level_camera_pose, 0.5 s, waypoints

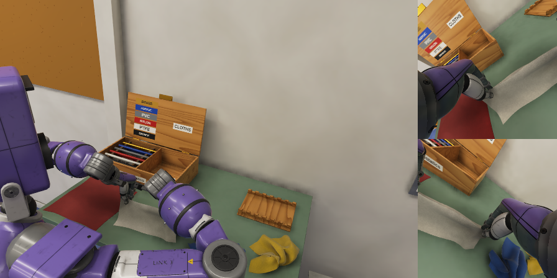R -71 685 761, 0 100 0, 43 0 90, 0, tips 14 38 125, 22 51 126, 4 51 125, -13 47 122. L -253 702 848, 0 100 0, -41 0 -91, 0, tips 15 -37 126, 21 -52 126, 3 -49 126, -13 -47 122. Base. Camera 787, 3 46 89, 100 -6 0
R482671440500600500543500590000t500500500i500500500m500500500r500500500 L437676462500600500459500409000t500500500i500500500m500500500r500500500 B500500500

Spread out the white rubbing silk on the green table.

R482662440500600500540500592000t501515495i499491497m500497498 L436666460500600500460500408000t501484495i500508498m501506497
